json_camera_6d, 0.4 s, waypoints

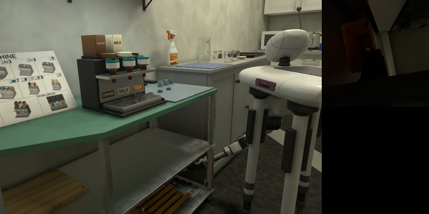R 120 462 1871, -71 20 67, -64 22 -74, 2. Base. Camera 1103, -3 -96 -27
{"arm": {"position": [0.120, 0.462, 1.871], "rotation": [0.294, 0.955, 0.027, -0.637, 0.217, -0.740], "gripper": 0.002}, "base": [0.000, 0.000, 0.000]}

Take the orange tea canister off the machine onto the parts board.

{"arm": {"position": [0.145, 0.464, 1.853], "rotation": [0.296, 0.955, 0.021, -0.623, 0.210, -0.754], "gripper": 0.000}, "base": [0.000, 0.000, 0.000]}
